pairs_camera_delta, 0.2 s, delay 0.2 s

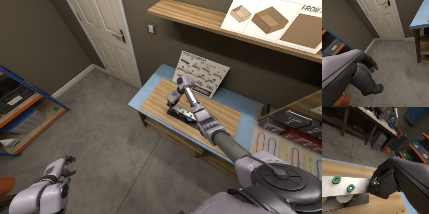R 96 -15 853, 0 47 88, -87 43 -22, 19, tips 15 29 124, 22 64 125, 5 63 125, -11 40 65, -27 38 59. L -477 322 582, 0 47 88, 49 77 -41, 44, tips 15 -18 124, 23 -76 126, 5 -76 125, -13 -76 122, -34 -77 109. Base. Head -29 62. Camera 871, 0 -47 -88

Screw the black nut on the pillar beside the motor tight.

R: position x=-1 y=+0 z=+0 rotation rx=-0.2 ry=+24.1 rz=+46.1 grip=-17 thumb thumb_x=+1 thumb_y=+19 thumb_z=-6 index index_x=-1 index_y=-8 index_z=-2 middle middle_x=+0 middle_y=-8 middle_z=-3 ring ring_x=+0 ring_y=+0 ring_z=-4 little little_x=+0 little_y=+0 little_z=-4 | L: position x=+0 y=+1 z=+0 grip=+1 thumb thumb_x=+0 thumb_y=+1 thumb_z=+0 index index_x=+0 index_y=+0 index_z=+0 middle middle_x=+0 middle_y=+0 middle_z=+0 ring ring_x=+0 ring_y=+0 ring_z=+0 little little_x=+0 little_y=+0 little_z=+0 | base forward=+0 left=+0 turn_left=+0.0 | head pan=+0.1 tilt=-0.1
